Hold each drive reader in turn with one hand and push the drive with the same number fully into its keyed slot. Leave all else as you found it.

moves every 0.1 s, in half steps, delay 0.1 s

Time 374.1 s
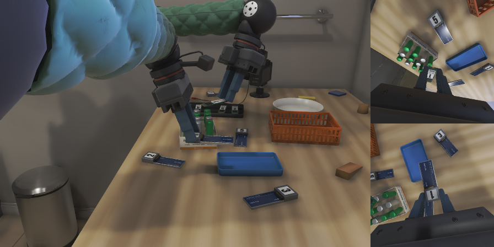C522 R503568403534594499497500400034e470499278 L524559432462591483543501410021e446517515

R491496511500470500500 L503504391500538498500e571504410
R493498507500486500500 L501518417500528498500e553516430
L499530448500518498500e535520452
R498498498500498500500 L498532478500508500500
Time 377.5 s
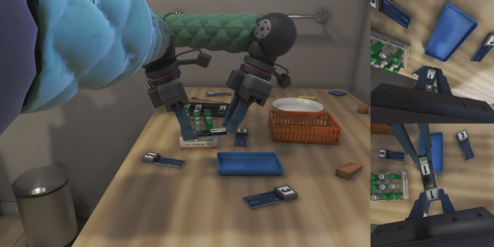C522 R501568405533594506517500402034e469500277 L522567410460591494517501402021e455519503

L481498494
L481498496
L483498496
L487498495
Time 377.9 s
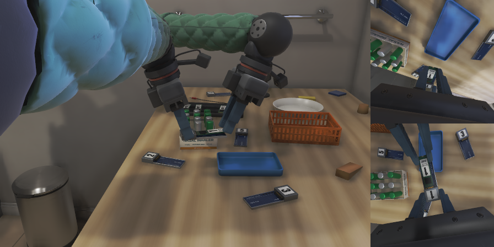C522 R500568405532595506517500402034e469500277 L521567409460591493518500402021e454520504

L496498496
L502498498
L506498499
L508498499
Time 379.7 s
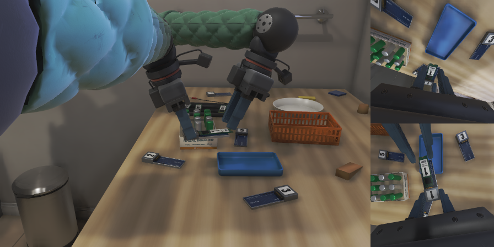C522 R502568405534594506517500401034e470500277 L523562411459591492519501402029e455517503

R500498496500510500500 L511462565500466496500
R503496492500520500500 L516478595502452496500
R506498485500540500500 L518494617502442496500e449508566
R510496477500558498500 L521496624502438496500e441510569
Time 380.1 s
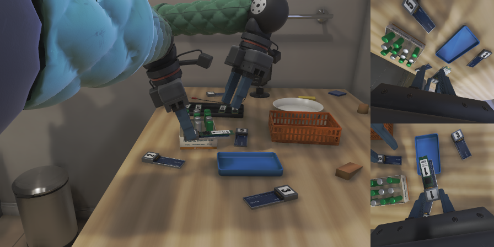C522 R503568404534594501502500400034e470499279 L526558429466592481549500413032e445516516

R513496470500570498500 L522496630504436496500e438508565
R515496466500574500500 L521498626504436496500e442506556
R515496466500580500500 L524496630506432495500
R515496466500580498500 L524494630506434495500
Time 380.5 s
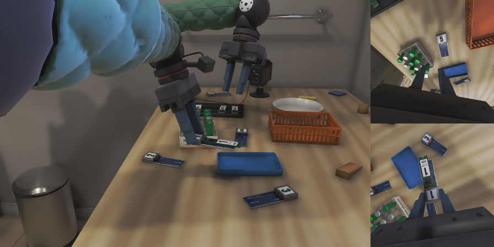C522 R506568397530594483450500413034e470497283 L532557456480593470584500445032e430516530

R515498468500578498500 L521496618504440498500
R515498468500578500500 L519498607504446498500e469508525
R515496468500578500500 L514496577504460498500e481498514
R515498468500578500500 L507494548504474500500e492500505
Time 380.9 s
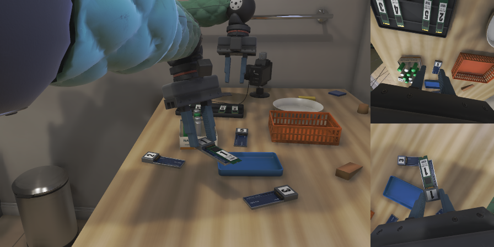C522 R510568391516594469411500455034e471498286 L536558479494594467598500481032e420517538

R515508466500578500500e505518514 L500496520502488500500
R515520468500578498500
R513540470500574498500
R511558473500566500500
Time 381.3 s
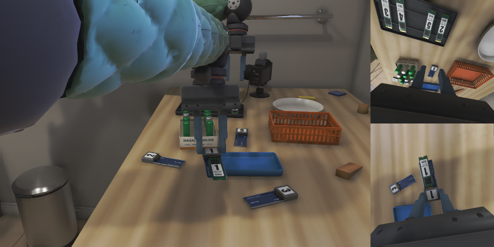C522 R513573385498594466400501509034e472502286 L536558482496594468599500486032e418517539

R508568479500548500500
R505562487500530500500
R499546494500514498500
R498528498
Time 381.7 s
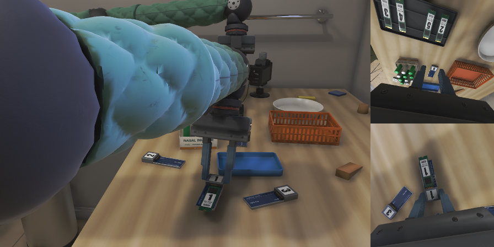C522 R514586382489594467406501534034e473511285 L536558482496595468599500486032e418517539

R498510500
R498502498500500500519
hold
hold
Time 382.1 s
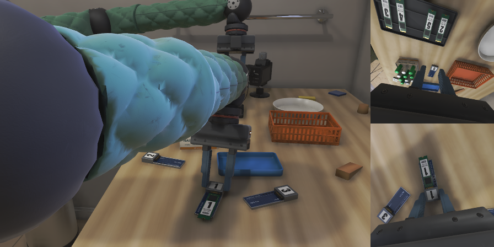C522 R514588382489594467406501534037e473512285 L536557482496595468599500486032e418517539

hold
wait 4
L498494496
hold
hold
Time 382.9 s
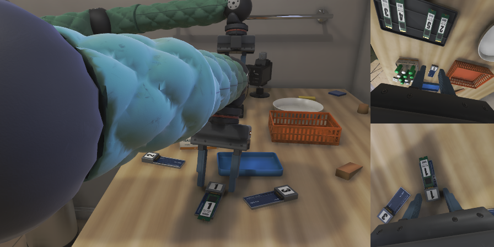C522 R514588382489594467406501534053e473512285 L536557482496595468599500486032e418517539

hold
R498484498 L501500510
R498468500 L503506526500500500496
R491452507500492500500 L507524552
R480446516498480502500 L512542571
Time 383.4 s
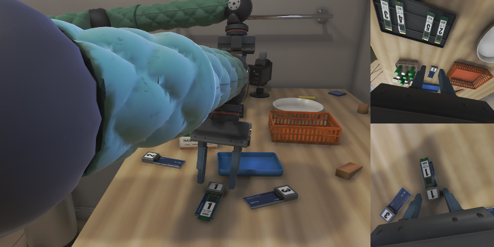C522 R514585382489594467406501534053e473510285 L537558484495594468599500486032e418517539

R463458532494458503500e499456546 L513564583
R450478543492440501500e496440561 L513574581
R439490553492428499500e497454563 L511574561
R434496557492424499500e498474561 L506564536
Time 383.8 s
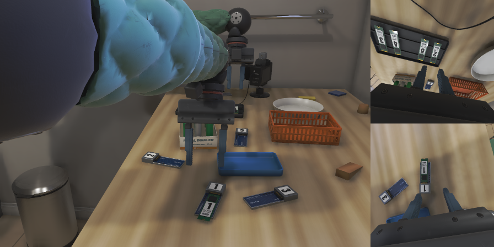C522 R506577390501592461400501500053e471497293 L540573502495594467599500486028e417523540

R432498560490420499500e500486558 L501546514
R432496560490420497500e500488556 L500526502
R430496562491418495500e498484553 L498508498
R432496560493420495500
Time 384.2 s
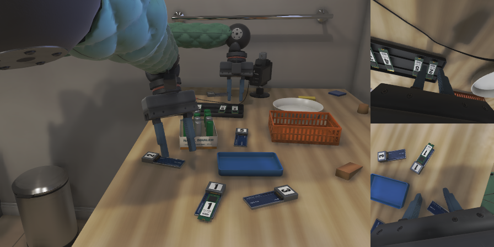C522 R492577403525589462416500445053e470491303 L541582505495594467599500486028e417526540

R436496559493424495500
R443500552495432492500
R458512537497452494500
R472524521500470498500
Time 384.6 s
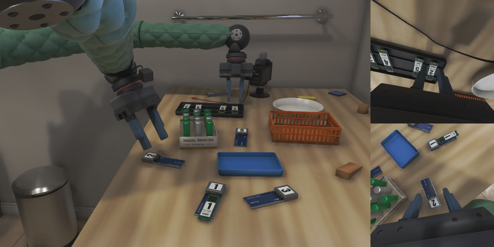C522 R480577415546586477456500410053e469488309 L541582506495594468599500486028e417525540

R485526510500484500500
R494520501
R498510498 L498496498
R498502498
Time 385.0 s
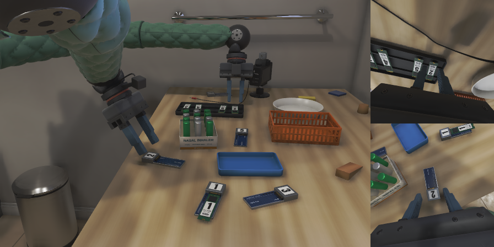C522 R478583417549585481465500406053e470490311 L541582506495594468599500486028e417526540

hold
hold
hold
R498508498 L498506498
R498520498500502498500 L498516500
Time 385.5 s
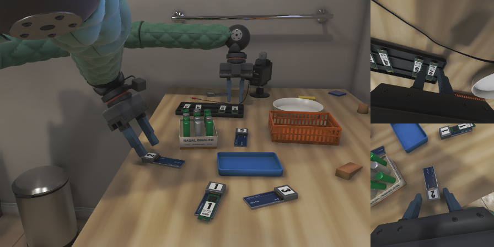C522 R478584417548585481465500407053e470491311 L541583506495594468599500486028e417526540

R498522500 L498520500
R498516500 L500514500
R498508498 L498506498
hold
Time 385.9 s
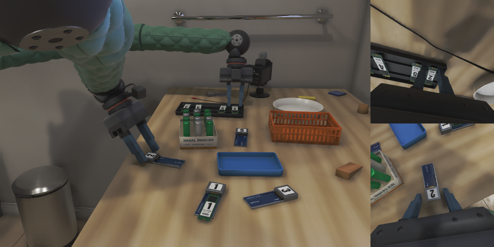C522 R477588417549585481464500407053e471493312 L541587506495594468599500486028e417527540

hold
R498496498500500500460 L498494498502500500472
R498498498500500500460
R498498498500500500460
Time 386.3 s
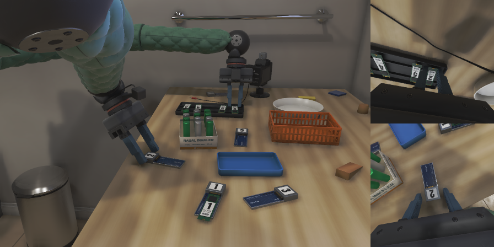C522 R477588417549585481464500407044e471493312 L541587506495595468599500486021e417527540

R500498498500500500460
R500496498502500500490
R498496498502500500490
R498496498500500500490
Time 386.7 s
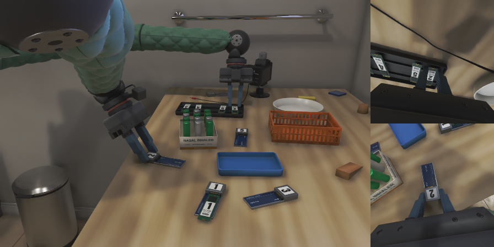C522 R478588417549585481464500407034e471493312 L541587506495595468599500486021e417527540

hold
hold
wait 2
L498484498
Re503512506 L498466496e515492490
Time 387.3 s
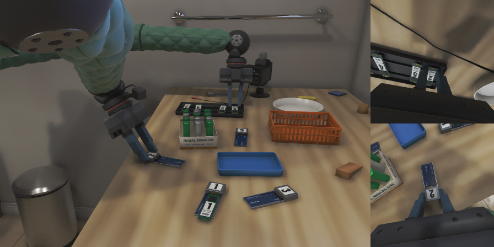C522 R478588417549585481464500407034e471493312 L541586506495595468599500486021e417527540

L492440485500508500500e517482488
Re501506506 L484420467500516500500e517480490
L473414438500530500500e521478486
L465418415500546500500
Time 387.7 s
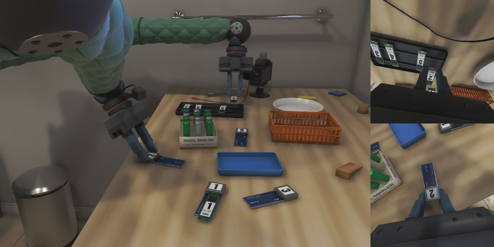C522 R478587417549585481464500407034e470492312 L538572499492595469597500475021e417521540

L457446396500556500500
L454468388500560500500
L449486383500562500500e537498474
L449494383500562500500e543496469
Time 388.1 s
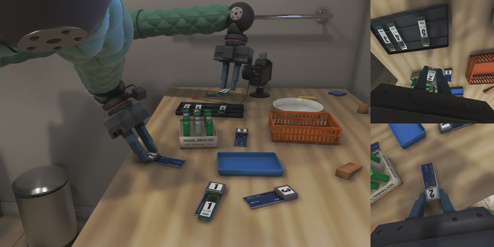C522 R478588417549585481464500407034e471493312 L530565480482595474581499441021e420519538

L452496384500562500500e545502467
L451498380500562500500e548502463
L449496381500562500500e552500458
L449496383500562500500e552500456
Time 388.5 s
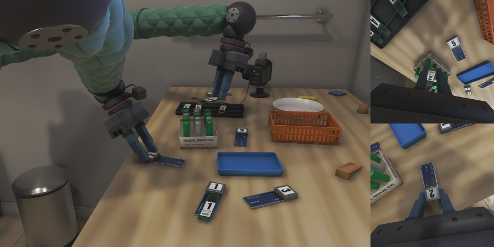C522 R478588417549585481464500407034e471493312 L519565452472595487542499409021e430518531

L452496386500562500500e555502452
L452498384500562500500e557502448
L451498382498562500500e560502441
L452502386498558500500e560500437
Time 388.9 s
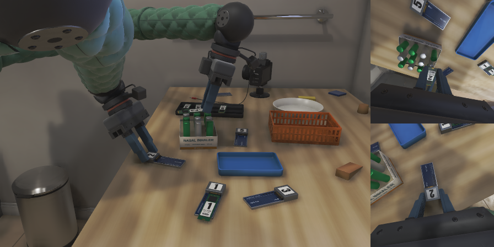C522 R478588417549585481464500407034e471493313 L509565428470595500498499400021e440516521

L457514398500554500500
L460532412500548500500
L474552440500532500500
L484568465500518500500
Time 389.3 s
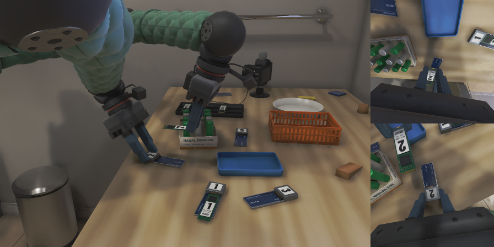C522 R478588417549585481464500407034e471493313 L502572410471595510465499406021e449519511

L493572487
L497566494e507534493
L498546498e505522493
L498526496
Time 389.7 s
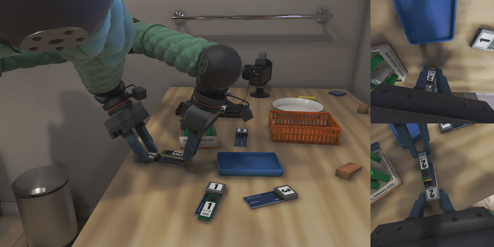C522 R478588417549585481464500407034e470493313 L501585409471595511462499408021e451524510

L498510498
hold
hold
hold
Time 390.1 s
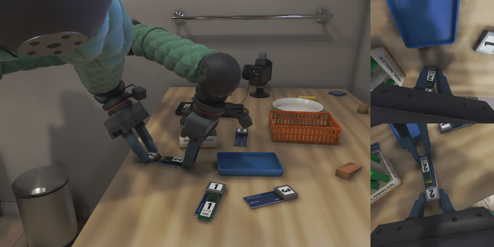C522 R478588417549585481464500407034e470493312 L501587409472595511462499407021e451525510

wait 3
L496498498500502500500
L492502499
L490502499
L490500501
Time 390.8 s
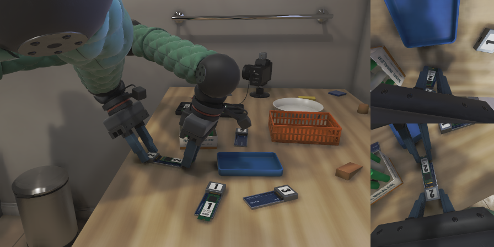C522 R478588417549585481464500407034e470493312 L500588409472595511461499408021e450526510

hold
hold
hold
L494496499
L490496501
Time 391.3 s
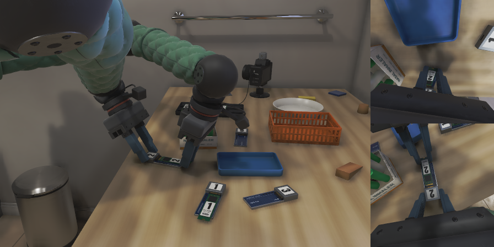C522 R477588417549585481464500407034e470493312 L499588409472595511461499408021e450526511

L488496503
L486496503
L484498504500500502500
L482498504
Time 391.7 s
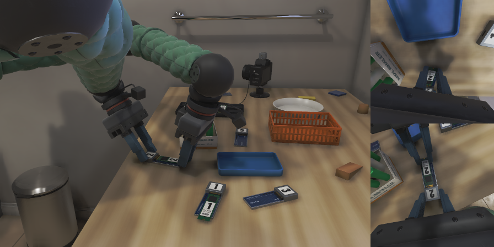C522 R477588417548586482464500407034e470493312 L498588410473596510461499408021e449526512

L482498504
L482498504
L486498503
hold
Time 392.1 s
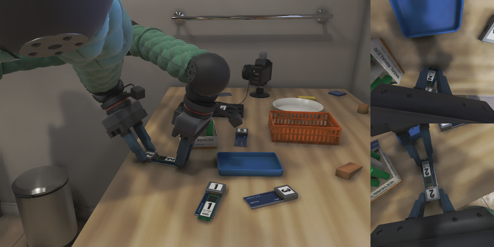C522 R476588418548586482464500407034e470494312 L496588410473596510462499408021e448526513

L496500500
L504500496
L508500495
L508498495
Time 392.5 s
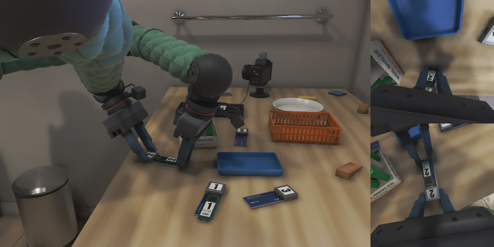C522 R477588417548585481464500407034e470493312 L498588410471595510461499408021e449526512

hold
L502496498
hold
hold
R494498499500500500519 L500496498500500498510
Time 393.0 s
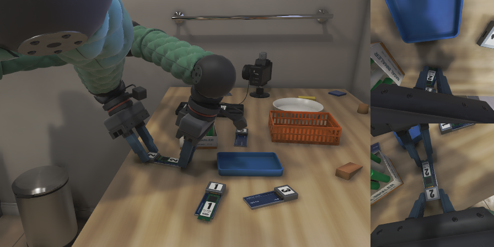C522 R478588417549585481464500407034e470493312 L498588410471595511462499408021e449526511

L500496498500500498507
hold
L500496498
L500490498
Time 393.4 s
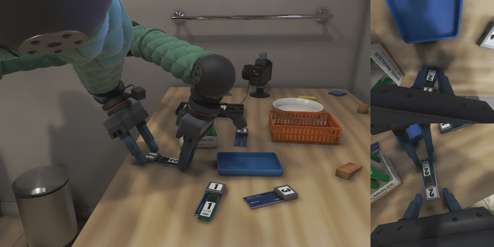C522 R477588417549585481464500407053e470493313 L498588409471595510462499408028e449526511

L498478498
L498456498
L498430498e502472496
L498410502500498500500e501462494
